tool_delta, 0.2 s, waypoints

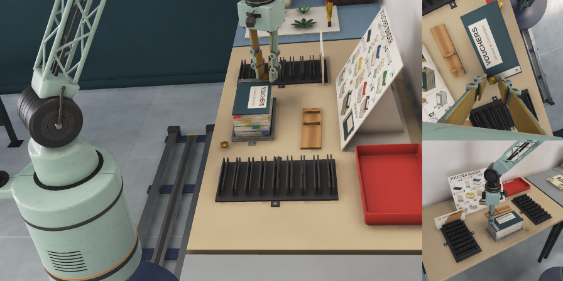R 69 818 1571, 0 100 0, -79 0 61, 38. Camera 942, -8 56 83, 99 13 0

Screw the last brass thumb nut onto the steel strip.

R501500485500500498504
